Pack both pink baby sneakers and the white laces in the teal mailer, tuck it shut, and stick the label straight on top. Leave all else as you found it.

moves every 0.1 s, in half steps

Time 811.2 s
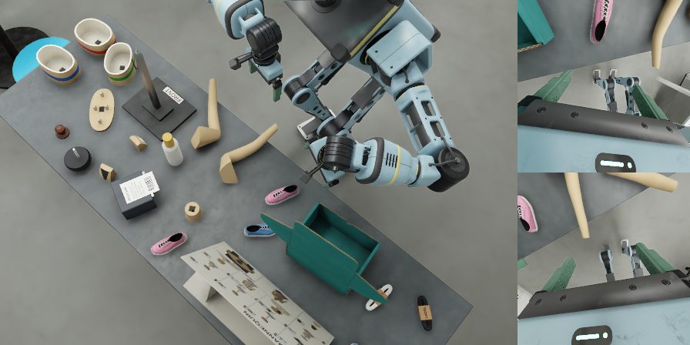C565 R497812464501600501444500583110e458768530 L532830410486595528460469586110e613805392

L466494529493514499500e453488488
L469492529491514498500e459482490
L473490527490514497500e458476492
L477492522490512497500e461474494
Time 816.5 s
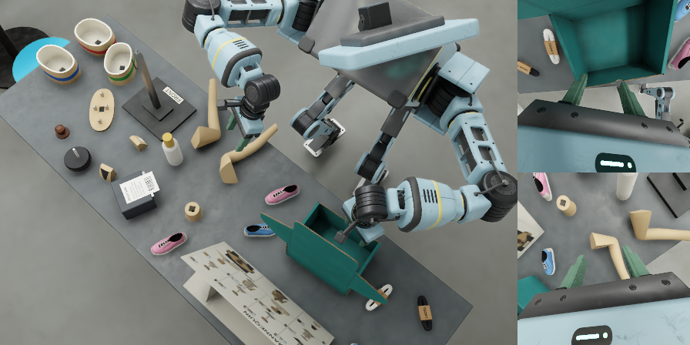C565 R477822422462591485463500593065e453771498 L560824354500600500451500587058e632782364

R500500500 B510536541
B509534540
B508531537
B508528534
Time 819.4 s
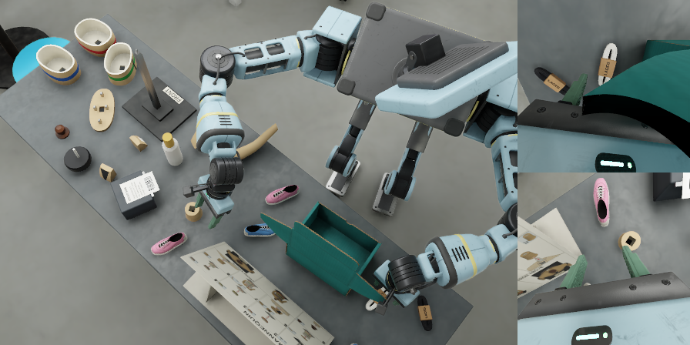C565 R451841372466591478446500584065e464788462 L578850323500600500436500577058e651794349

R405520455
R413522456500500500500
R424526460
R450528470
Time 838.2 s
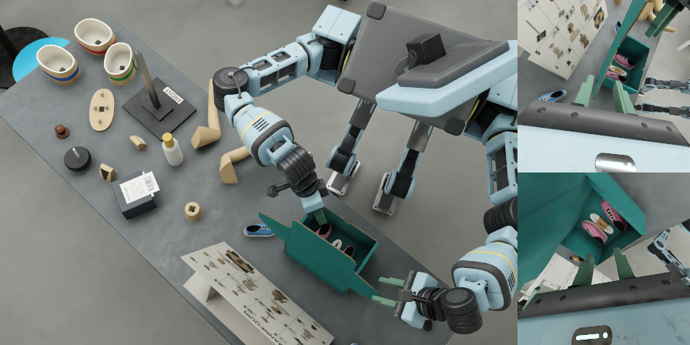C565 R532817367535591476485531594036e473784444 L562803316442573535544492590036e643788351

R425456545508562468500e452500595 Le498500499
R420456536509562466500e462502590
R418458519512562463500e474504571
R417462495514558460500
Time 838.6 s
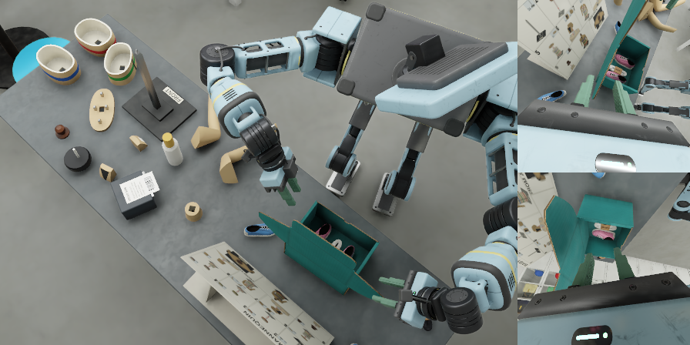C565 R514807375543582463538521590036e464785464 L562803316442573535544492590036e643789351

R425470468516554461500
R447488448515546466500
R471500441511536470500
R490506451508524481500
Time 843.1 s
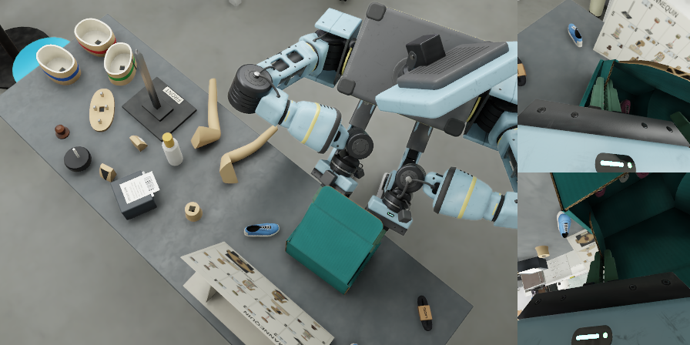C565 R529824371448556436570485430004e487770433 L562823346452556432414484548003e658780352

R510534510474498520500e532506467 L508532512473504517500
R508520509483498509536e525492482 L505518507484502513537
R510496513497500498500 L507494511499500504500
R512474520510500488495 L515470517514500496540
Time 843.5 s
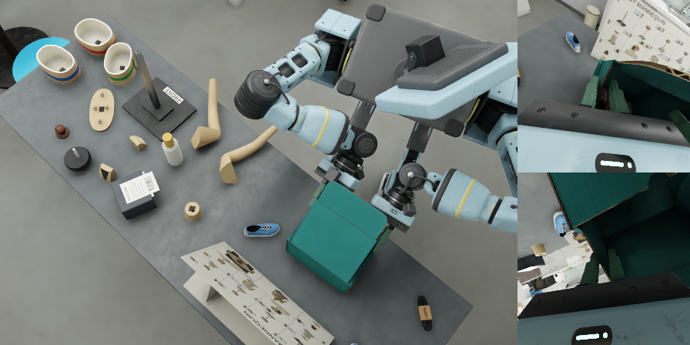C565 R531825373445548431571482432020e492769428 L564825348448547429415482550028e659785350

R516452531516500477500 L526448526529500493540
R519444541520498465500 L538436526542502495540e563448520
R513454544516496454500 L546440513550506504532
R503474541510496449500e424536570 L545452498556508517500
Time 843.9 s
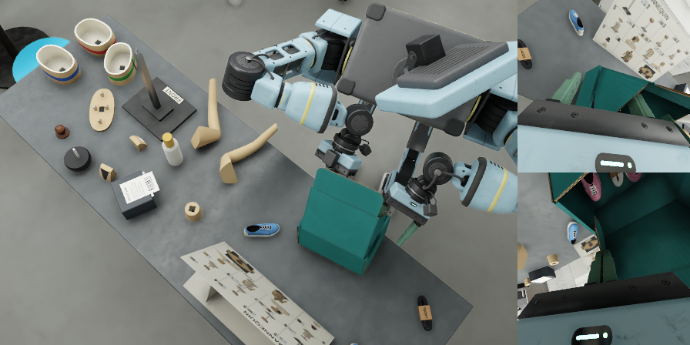C565 R535815382465570437566471431002e483766440 L573812352446567450417467545084e673777354

R481494523510496446500e419566576 L533460478559506522500
R451508507512502443500e420574590 L523456455559502522500
R425526494517508444500e428576596 L520446434559500522500
R500500503500500500500 L502500501500500500500
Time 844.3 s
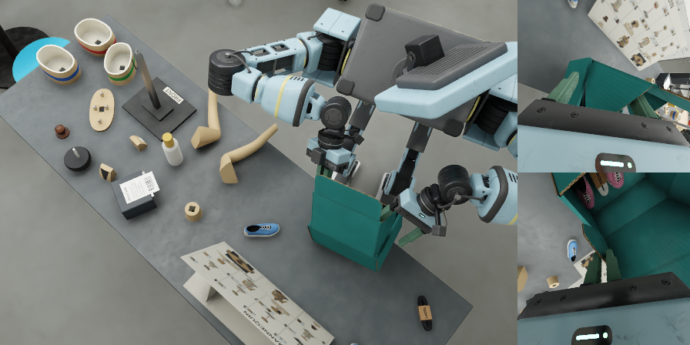C565 R534814382487578438562458434010e472775450 L573810351441576471420453539085e681780355

hold
L504500501503500505505
R493500499 L504502495
hold
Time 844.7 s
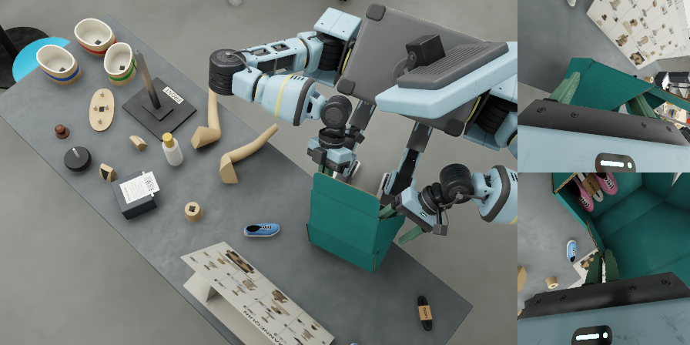C565 R535813382488578439563458434007e472775450 L573809352440575472421452539083e681780356

hold
hold
hold
hold
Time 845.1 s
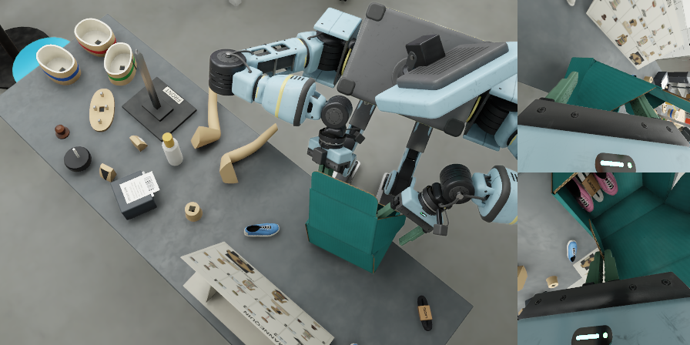C565 R535813382488578439563458434005e472775450 L573809352440575472422451539089e681780356

R499500494506494512500 L505504494499504494494
R502500488516486525500 L507504491498510490500
R504498485520480529500 L510506485497516488500
R507498482522476527500e532474469 L509506482498520483500
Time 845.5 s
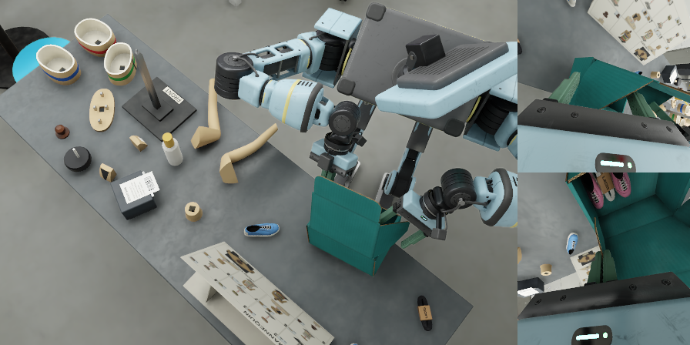C565 R536813380481583448577480439002e477772445 L574809350444579476422458547083e681780356

R505498481519480521500 L508506483499520482500
R503498480514484511500 L505506484498520483500
R500498477513484506500 L500506477498522483500
R493496474513484506500 L497506472499522482460
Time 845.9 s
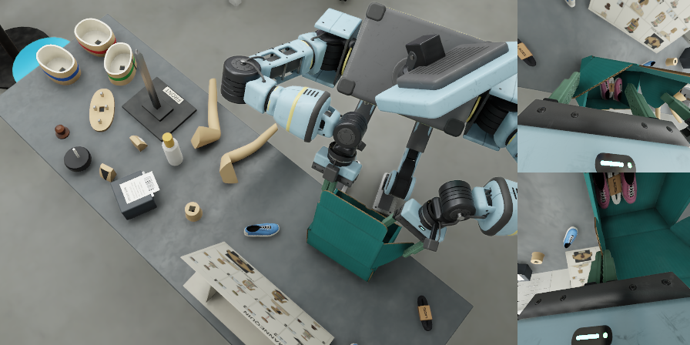C565 R536813375479588457586495448002e482769440 L575810345452586484426469560081e678780355

R486496473512484504500 L488510470498522480460e464488494
R479496475512486502500 L483510471495524481460e454486494
R471496479508490499500 L476504473491526480470
R467496481505494497500 L470500473488526477500
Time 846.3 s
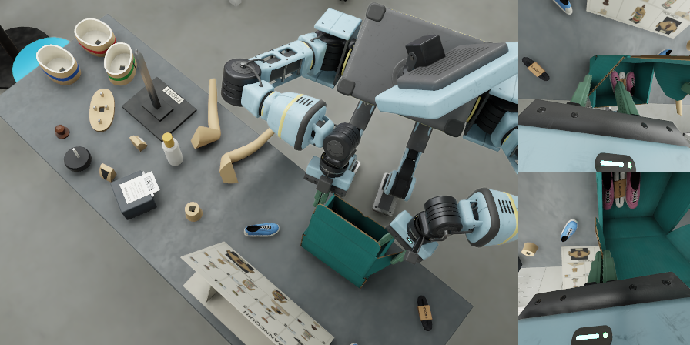C565 R531812370482591463590501457002e482771439 L571812339463592488435484574043e668777353

R467496481502496497500 L469498475486528476500
R468496482502500497500 L468498477486528479500
R471498485 L471500479488522486500
R474498484 L472500480492514491500
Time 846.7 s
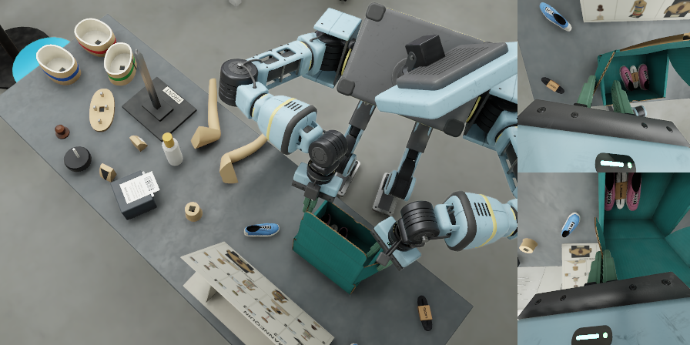C565 R524812366483592466590500457002e480773440 L564811334474595485448499586030e654775353

R477498487498502499500 L477500484495508496500
R482498491 L480500487498504499500
R488498493498502499500 L486500489
R492498494 L489500494
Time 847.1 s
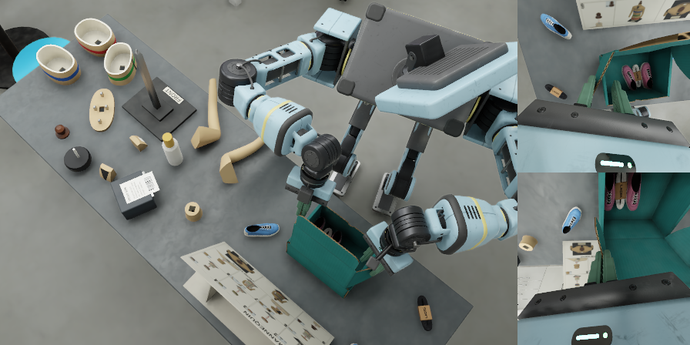C565 R520812364483593466590500456002e479773440 L560811331475596485451501587030e648775353

hold
hold
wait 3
R503498500
hold
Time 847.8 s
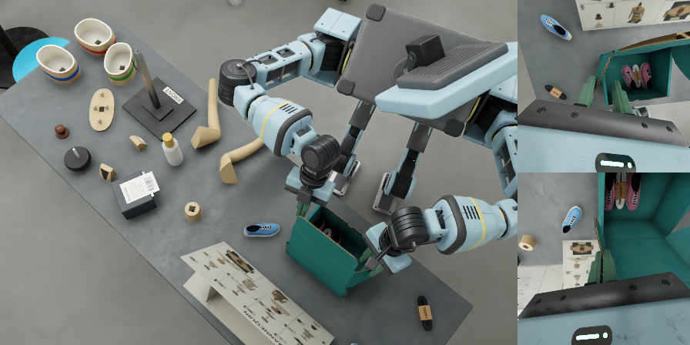C565 R520812364483592466590500456002e479773440 L559811331475596485451501587030e648775353

hold
hold
R505498497500514497500 L495498503501484498470
R509498492501530496500 L488496506501468498500
R513500490498534496500e527484476 L487496507500462500500e480480509
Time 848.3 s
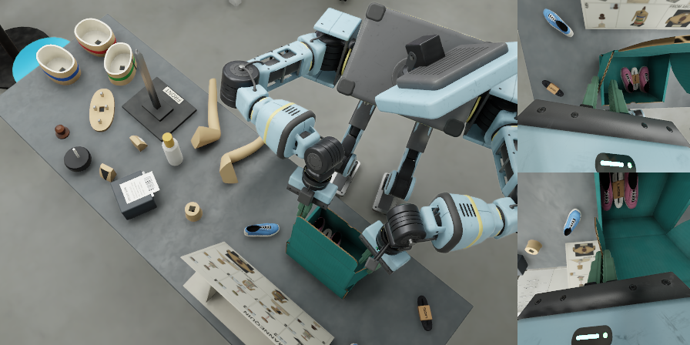C565 R521812363480593469584499446002e481773438 L558811332477596483441501581012e645774354

R513502493496534499500 L490498510499462502500e490480510
R515504497493530502500 L493500515497466507500
R517506501488524506500 L498504516493472509500
R519512508483516512500 L505510517486482514500
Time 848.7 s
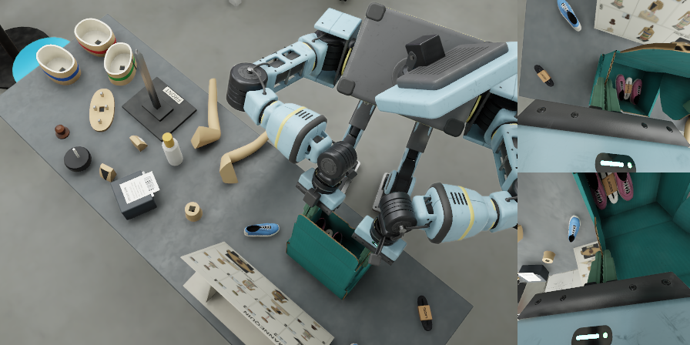C565 R524812362472591469569497428002e486770434 L557812334479594473422501562002e645771355

R519516515478508518500 L512514520481492521500
R521520519473502522500 L517518521476498524500
R519524521471500523500 L518522519473500524500
R516528518472500526500 L518526519473500524500
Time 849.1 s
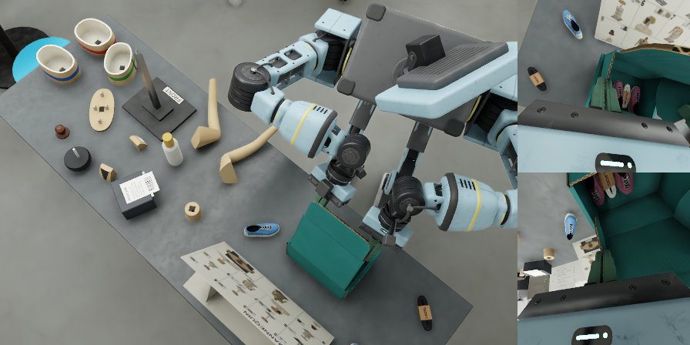C565 R528817366457578454567494426002e487769434 L560816338465583456420498559002e656773354

R516528515472500526500 L516528518473500524500e542518495
R516530515472500526500 L515530517473502524500e534520496
R514532514472500526500 L512532514471502523500
R511534512472498526500e539508464 L511534512473502522500
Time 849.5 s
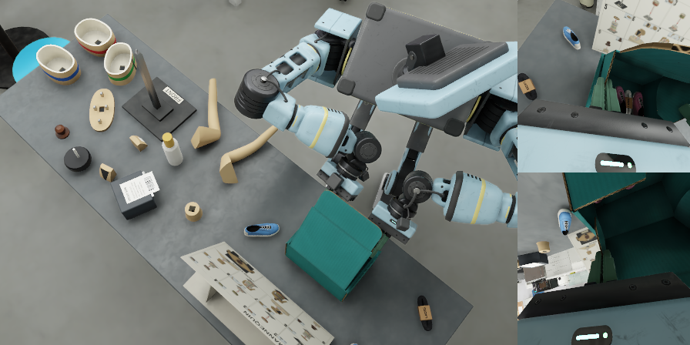C565 R531823370443556439568491428001e493770428 L563823342450562440421495561002e664778352

R510536510474498526500 L510534510474502520500
R508532509476498524500 L507532508475502518500
R505528507480498522534e547508466 L505528507478502515534
R503518502489500514500e536500478 L503516502485502509500
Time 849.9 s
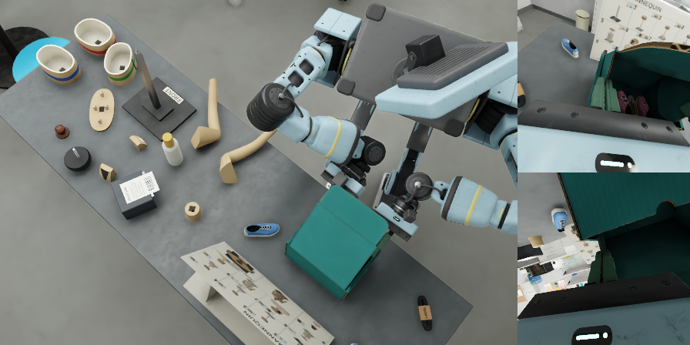C565 R533830372436534430571490430006e502772420 L565829344441541430422494562004e666789350

Re515500491
hold
hold
hold
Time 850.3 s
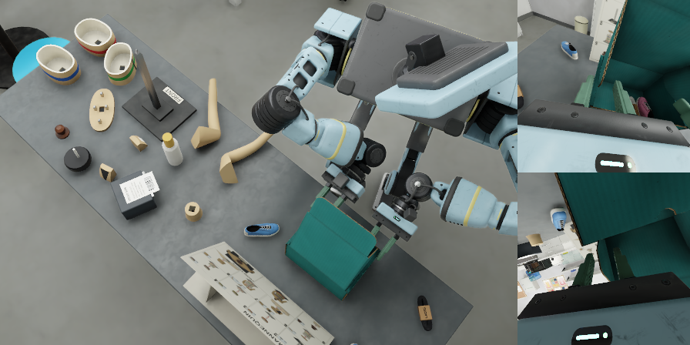C565 R533831372435531430571491430035e504772419 L565830344440539430423495563035e666790350

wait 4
R499500502
hold
hold
hold
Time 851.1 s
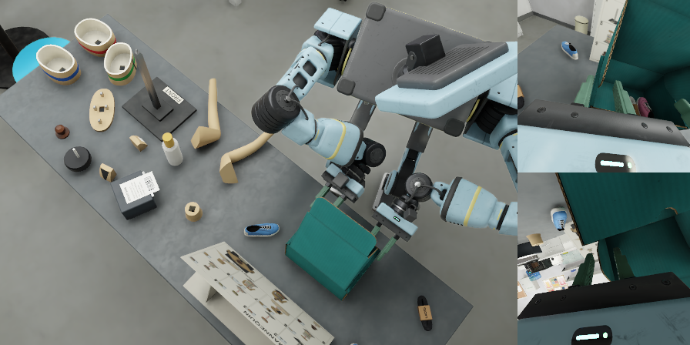C565 R533831372435531430571491430035e504772419 L565830344440539430423495563035e666790350

R512492514505498497500 L512490517507500495500
R525484530510498490464 L525480533515500491540
R527482540513500480500 L531466535523502493540
R520488539515500471500 L528458525535502498538
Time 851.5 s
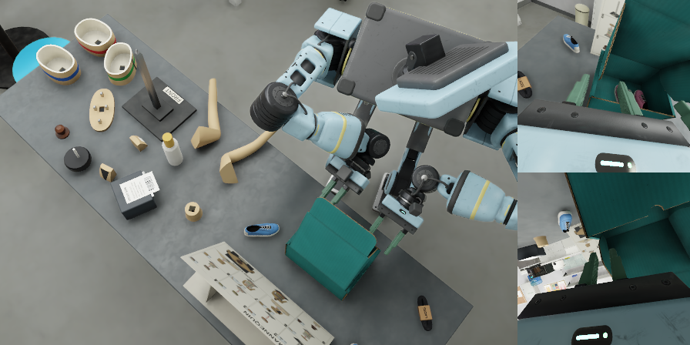C565 R537828377439541432571490430014e502771421 L570826349442549435423492563058e670785352

R499502533515498458500 L518452497551504507500e570466525
R480514528514496444500e399518575 L509448469562504516500e580484525
R471518523512496438500e386532598 L509450443566502520500e569520517
R471518520509496438500e393544609 L515458430567500518500e543548504
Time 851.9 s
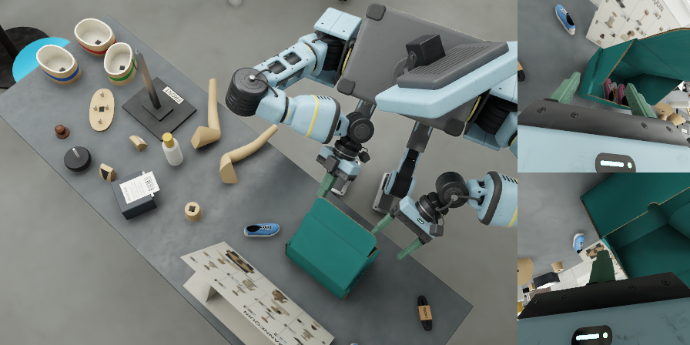C565 R534830384462567437565471430000e482775436 L573815344436566461426460554082e685783356

R468516515512498438500 L518458430568500514500e515548497
R464508512514498437500 L516448438569500509500e483528489
R458498505514498437500 L508438455567500505500e463500486
R451486494516500438500 L504434470560500502500
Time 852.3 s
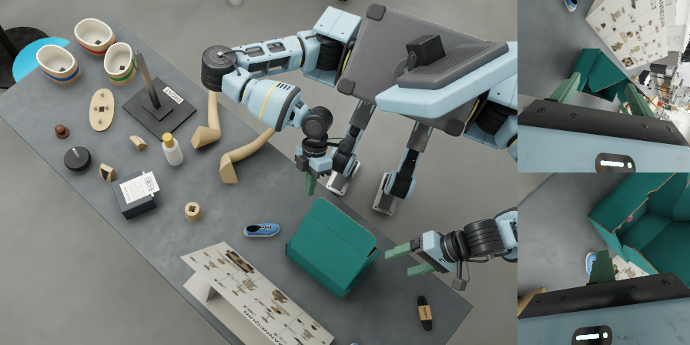C565 R527832387499583444546451426000e464785463 L576803330431573498429434525082e684789354

R443470478518500443500 L502442481546500501500
R439456461520500449500 L500460490533500501500
R443460447518500458500 L501480496
R454474443516500467500 L500494497
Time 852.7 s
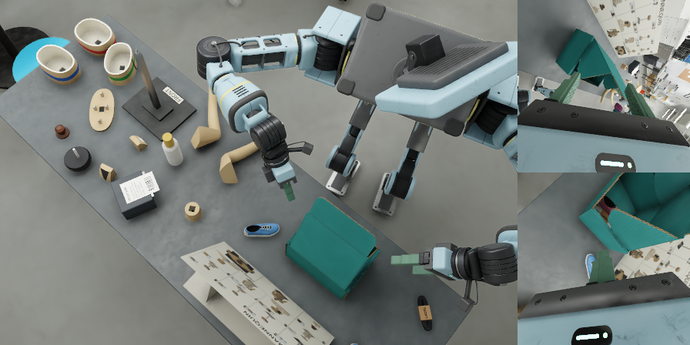C565 R514824379532584456525448419000e461790471 L577794328431571516429430508082e676787353

R472494452511500480500 L500498500500500500500
R488508464505500491500 L500500500
R496510479
hold
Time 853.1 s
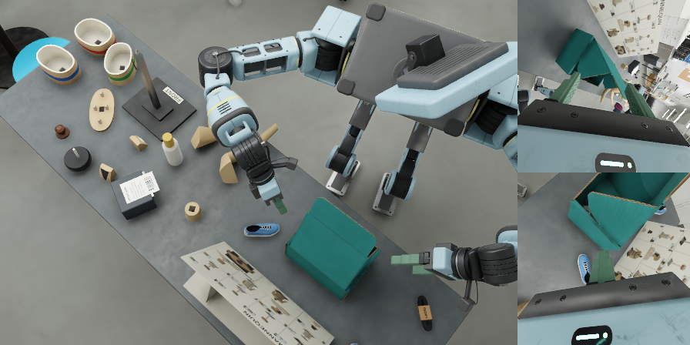C565 R510824370541582461520450416000e463792464 L576794328431571517429430508082e676787353

hold
hold
L484498513
L463496530
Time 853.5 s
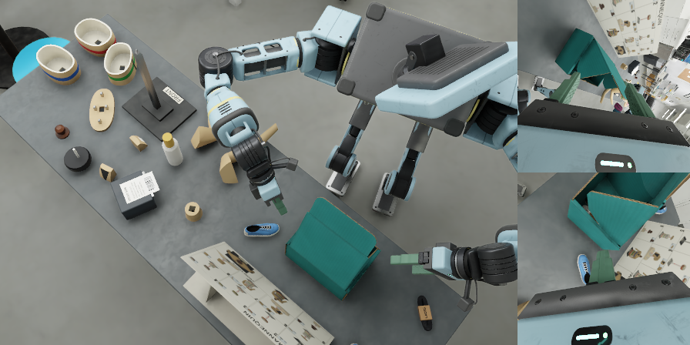C565 R510824370540582460520450416000e463792464 L575794329431571517429430508082e676787352

L441494548
R498500499 L426494561500500500472e459482493
R488506486 L419496566e454478497
R475512470 L418498567
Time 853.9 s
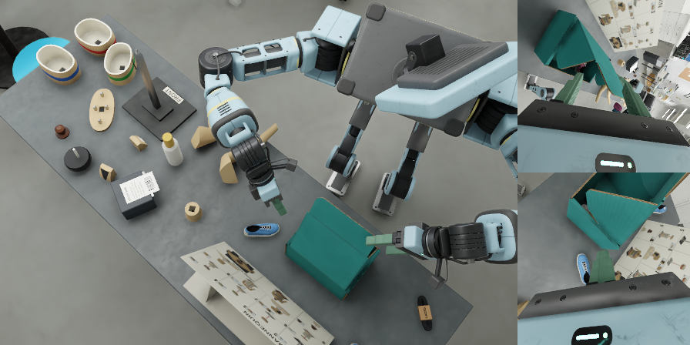C565 R509824369540582460520449416000e463792464 L560793341431571517429430508065e667783351

R462522452502502501500 L422502563
R453528437 L428506558
R461530428 L452512551
R477530423e528506436 L481518549e494494498
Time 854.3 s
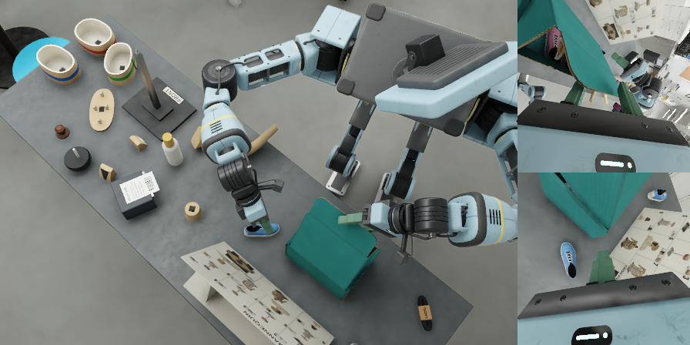C565 R500830356540583461520450416000e466794454 L546794354431571516429430508054e656781351

R513528426499502502500 L517532552e528504500
R546522429 L541548558e552514498
R567520436 L549564560e558520498
R575518442 L547574556
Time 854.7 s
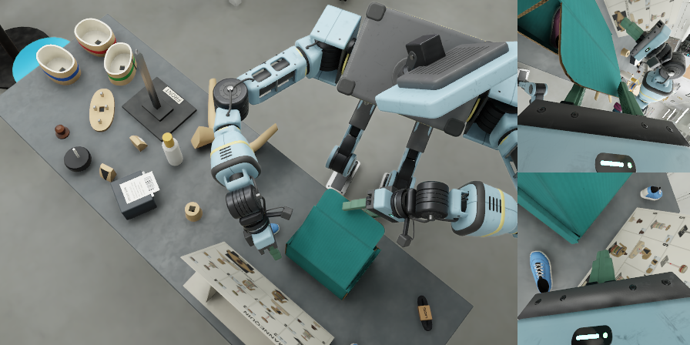C565 R508835340539583460520450416000e475795439 L552804367431570516430429508054e666783351

R574520449 L542586549501500498500
R571514457 L536590542
R558512475 L528598532
R549510493 L520602523e517538501
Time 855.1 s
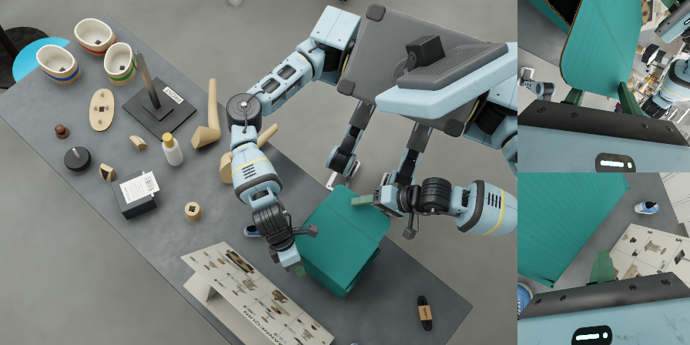C565 R523839332539583460519450415000e483796429 L561824376431570516430429507054e674792351

R539506503 L510596513
R529504508 L502584504
R516504505 L501550498500500497500
L500516497
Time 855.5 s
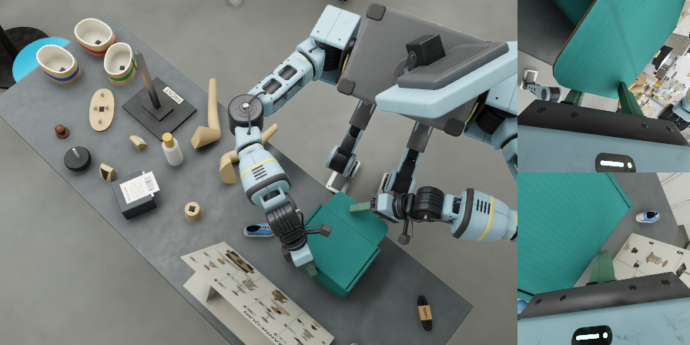C565 R530840333539583460519450416000e484796428 L562841378431570517430429507054e675800351

hold
hold
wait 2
L497510498
L494520495
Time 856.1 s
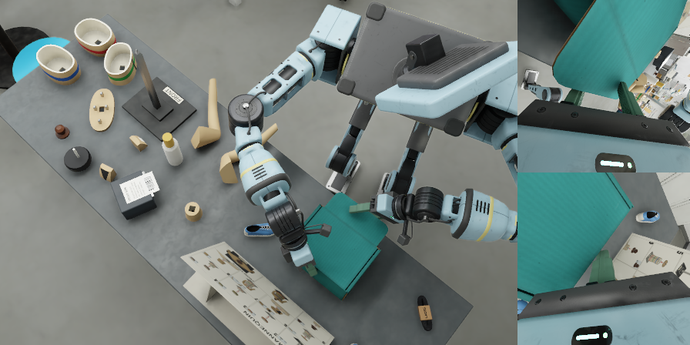C565 R530840333539583460519450416000e484796428 L562841377431571517429430507054e675800351

L493522492
L493518489500500497493
L490494490
R506500502 L489468488501498496490
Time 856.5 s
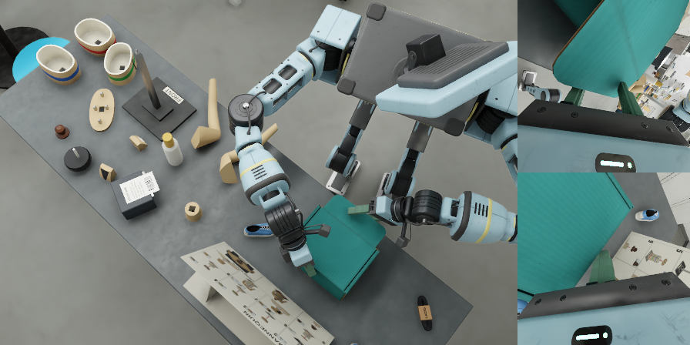C565 R529840332538583459519450416000e484796428 L561842377430569517431428507052e675801351

L484448488e483464496
L478436483497502498490e478460495
L472432475497502500493e474464497
L465438467497502500492
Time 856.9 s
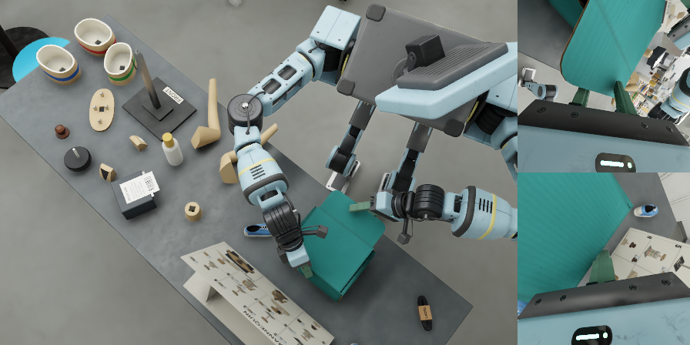C565 R526840331537583458518449416000e483796428 L559829375432571517429430506041e672794351

L460452460
L457474461
L467494471504504498500
L483502486
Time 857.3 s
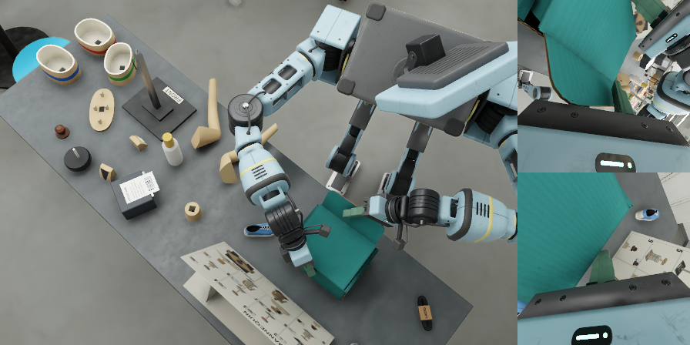C565 R529840332538583459519450416000e484796428 L552822368433572517428431506033e666791350

hold
hold
R500500500500500500500 L500500500500500500500
hold
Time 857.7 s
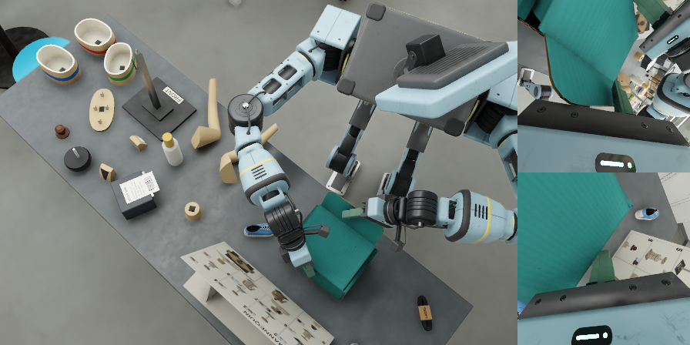C565 R528840332537583459519449416000e484796428 L552821368433573517427432505032e665791350

L498502499502500501503
L497502500502502501503
hold
R506500502 L497508498504502498519
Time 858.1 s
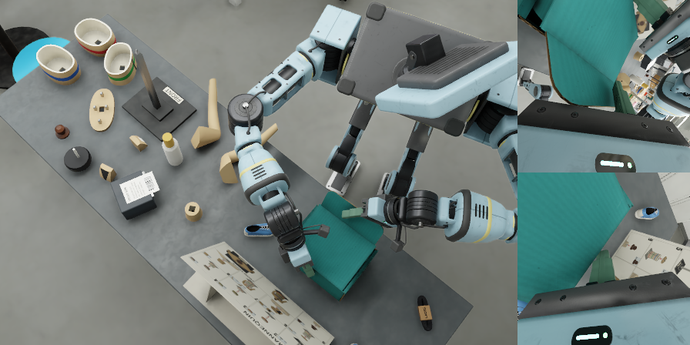C565 R528840332537583459519449416000e484796428 L552821368433573517427432505042e665791350

R515500504501496496500 L494518488515504491500
R521500506502496494500 L495524483521506486526
L503524490517506488500
R510498503501498498500 L508518499511504493500
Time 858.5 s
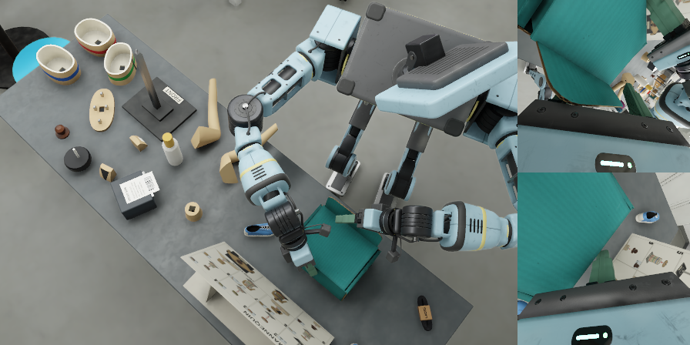C565 R530840333540582460519450416000e484796428 L552826365441576527421438499075e662793349

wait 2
L500502500
hold
L502502504
L510500513
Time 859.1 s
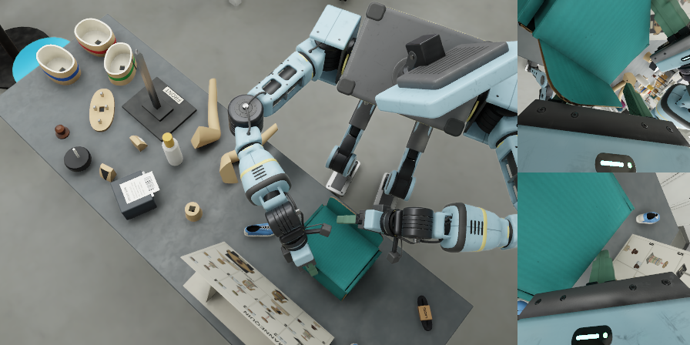C565 R530840333540583460519450416000e484796428 L553826366441576528421439499075e663794349

L520498523
L526496531
L526496531e527492504
L523496526e525490504
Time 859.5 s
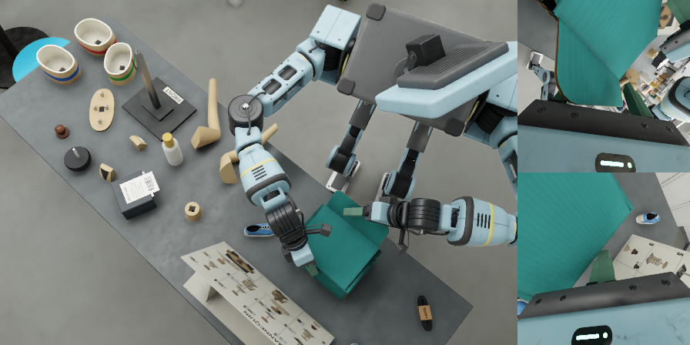C565 R530840333540582460520450416000e484796428 L559825371441576528421439499075e668793350

R500500500 L515498517
L507500508
hold
R500500500
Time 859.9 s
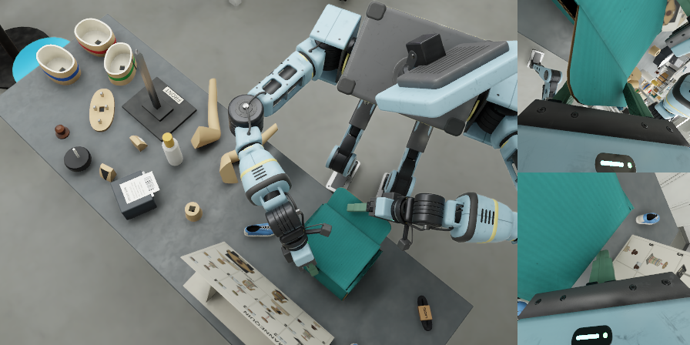C565 R530840333540582460520450416000e484796428 L561825373441576528421439499075e670793351

hold
L505500504500500500493
R503500502500504500500 L514502511499502502500
R505500504500506500500 L522514517496504505489
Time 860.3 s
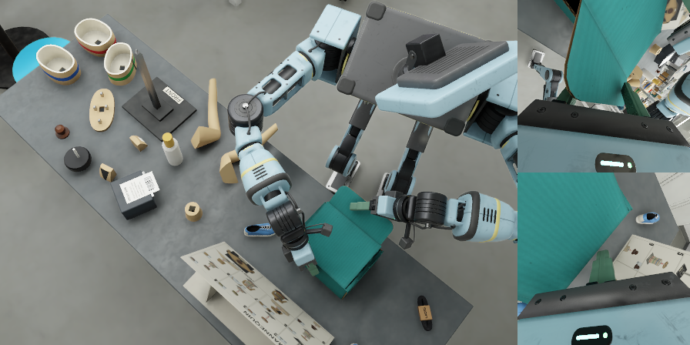C565 R531840333540582460518450415000e484796428 L563826375440575528422438500063e671793351

L522540520494504508500
L517558521490502510494
L509560517487500510500
L502550510487500510494
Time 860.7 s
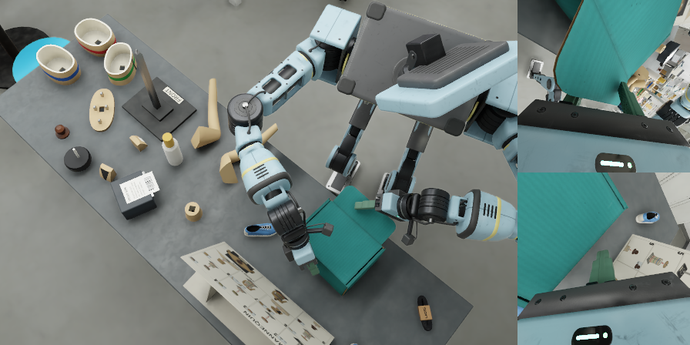C565 R531840333539582459517450415000e484796429 L565837379435572523427432506051e677798352

L498538503488500508500e507514501
L494536498491500508494e503512500
L489542491491500505500
L486552486489500501490
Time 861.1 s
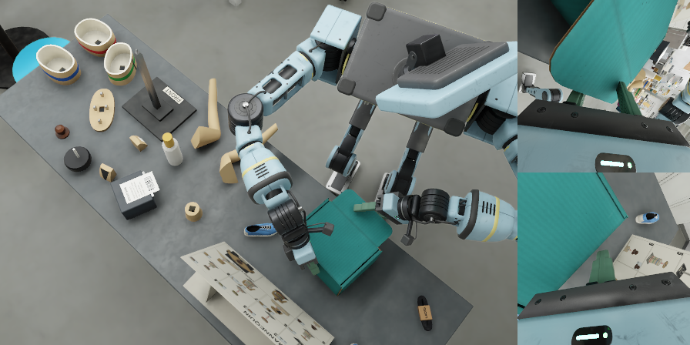C565 R531839333539582459517450415000e483796429 L563841378426565518436424512049e680802352

L478558480487500500500
L476554476484498500490
R501504498501500498500 L477538474480496499500
R506504499 L480524474481494492500
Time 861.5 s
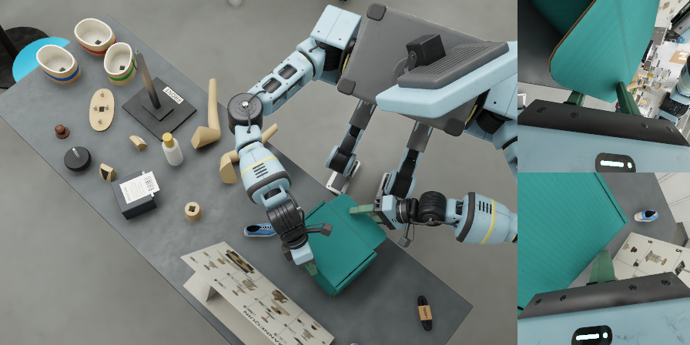C565 R530839333538582458516449415000e483796429 L560843376417555511448417522049e681809353

L485520478487494487500
hold
hold
R509502505502498497500 L496512492498498486510
